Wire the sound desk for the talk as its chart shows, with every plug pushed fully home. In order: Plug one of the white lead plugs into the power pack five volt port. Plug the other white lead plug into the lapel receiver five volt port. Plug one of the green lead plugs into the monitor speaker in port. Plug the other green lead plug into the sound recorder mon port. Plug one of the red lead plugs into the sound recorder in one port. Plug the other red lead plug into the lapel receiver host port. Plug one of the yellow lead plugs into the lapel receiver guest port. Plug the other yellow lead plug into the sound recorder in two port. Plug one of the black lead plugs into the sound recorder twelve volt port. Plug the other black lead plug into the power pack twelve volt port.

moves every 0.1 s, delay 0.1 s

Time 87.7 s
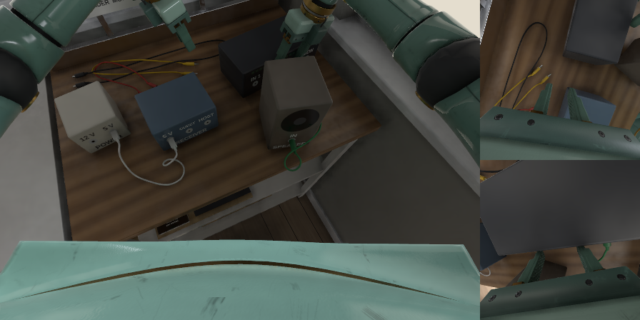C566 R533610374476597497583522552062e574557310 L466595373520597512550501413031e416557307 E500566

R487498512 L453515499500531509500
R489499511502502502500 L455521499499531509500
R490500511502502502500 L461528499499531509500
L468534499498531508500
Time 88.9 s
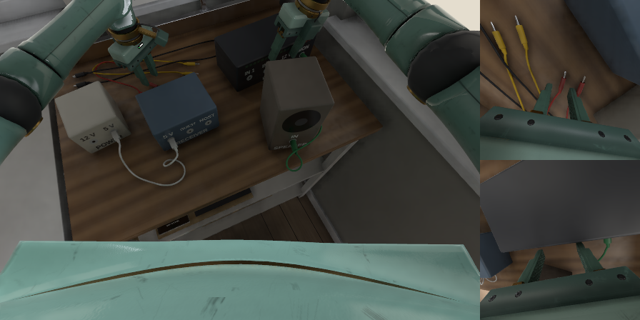C566 R530609376475597499584523549062e571555310 L437622371500600499456499410031e414566302 E500566

hold
hold
R500499499 L501499499
R500498499
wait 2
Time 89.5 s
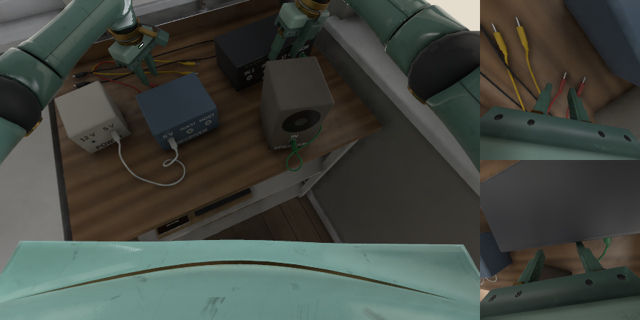C566 R530608376475597499584523549062e571555310 L437622370500600499456499410031e414566302 E500566

hold
L500500499500500500497
L500502498501501500497
L500504497501501500496
L499505497
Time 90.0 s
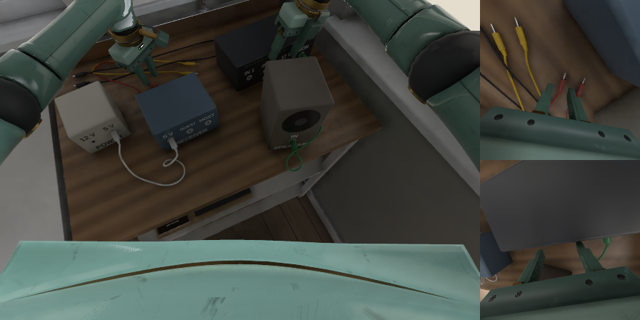C566 R530608376475597499584523549062e571555310 L437623370500600500456500410026e413566302 E500566

L500505497500501500500
L500505498
L500505499
L500505500
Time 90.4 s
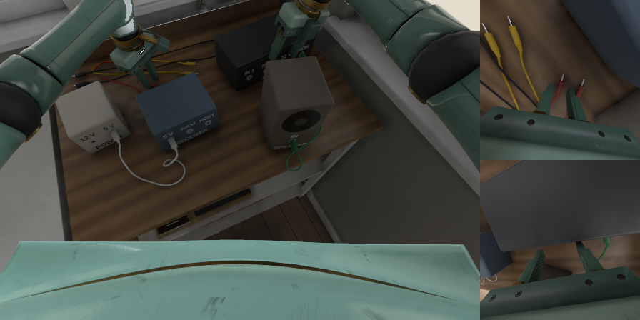C566 R530608376475597499584523549062e571555310 L437625369500600500455500411026e413567301 E500566

L500505500
L500505499
L500505499
L500506499
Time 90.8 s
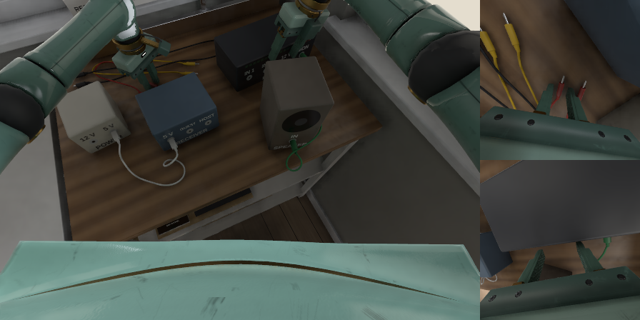C566 R530608376475597499584523549062e571555310 L437628369500600500455500411026e413568301 E500566

L500499499
hold
hold
hold
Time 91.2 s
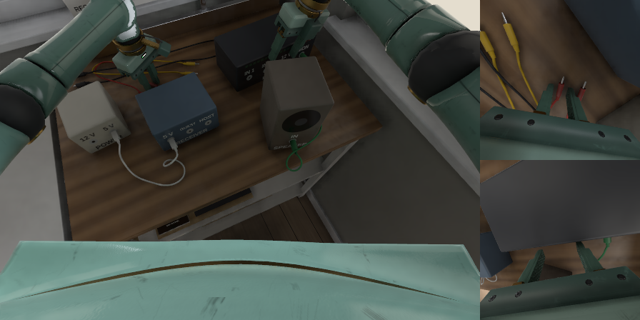C566 R530608376475597499584523549062e571555310 L437628369500600500455500411026e413568301 E500566

hold
L500500500
hold
L501499500
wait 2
